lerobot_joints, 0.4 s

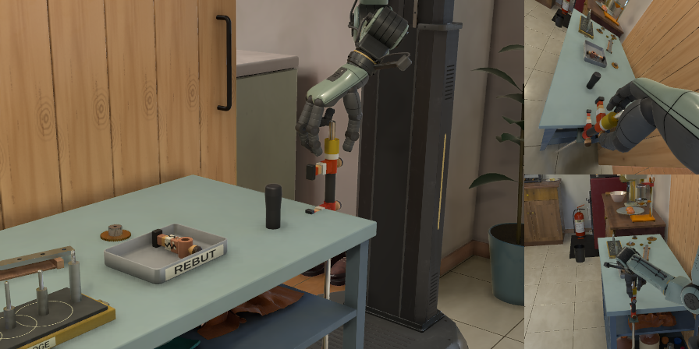R joints -37 2 98 -34 -85 66, 507 191 129, 0 0 -100, 86 -50 0, 51, tips 19 21 149, 31 91 150, 8 91 150, -14 48 79. Torso joints 829. Camera 1701 1033 482, -73 -63 -28, -65 76 1
{"j1.pos": -37.1, "j2.pos": 1.6, "j3.pos": 98.2, "j4.pos": -33.7, "j5.pos": -84.8, "j6.pos": 65.8, "grip.pos": 44, "thumb_x.pos": 18.9, "thumb_y.pos": 21.0, "thumb_z.pos": 148.5, "index_x.pos": 30.9, "index_y.pos": 91.2, "index_z.pos": 150.1, "middle_x.pos": 8.3, "middle_y.pos": 91.4, "middle_z.pos": 149.7, "ring_x.pos": -13.6, "ring_y.pos": 48.2, "ring_z.pos": 79.4, "t1.pos": 829.2}

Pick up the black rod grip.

{"j1.pos": -37.1, "j2.pos": 2.4, "j3.pos": 104.8, "j4.pos": -33.6, "j5.pos": -90.9, "j6.pos": 61.8, "grip.pos": 44, "thumb_x.pos": 19.0, "thumb_y.pos": 21.0, "thumb_z.pos": 148.5, "index_x.pos": 30.7, "index_y.pos": 91.3, "index_z.pos": 150.1, "middle_x.pos": 8.2, "middle_y.pos": 91.0, "middle_z.pos": 149.7, "ring_x.pos": -13.6, "ring_y.pos": 48.1, "ring_z.pos": 79.7, "t1.pos": 829.2}
